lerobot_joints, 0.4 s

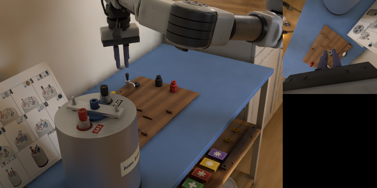R joints -64 106 88 108 75 87 10, 705 73 274, 0 0 -100, 80 59 0, 15. Torso joints 630. Base. Camera 215 1001 776, 36 -78 -51, -92 -39 -5
{"j1.pos": -64.2, "j2.pos": 105.6, "j3.pos": 88.3, "j4.pos": 108.1, "j5.pos": 74.6, "j6.pos": 87.1, "j7.pos": 9.9, "grip.pos": 14, "t1.pos": 629.8, "forward.pos": 0.0, "left.pos": 0.0, "turn_left.pos": 0.0}

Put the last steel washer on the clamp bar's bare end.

{"j1.pos": -75.8, "j2.pos": 108.2, "j3.pos": 81.5, "j4.pos": 107.5, "j5.pos": 69.9, "j6.pos": 92.9, "j7.pos": 21.1, "grip.pos": 11, "t1.pos": 629.8, "forward.pos": -0.2, "left.pos": 0.1, "turn_left.pos": 0.0}
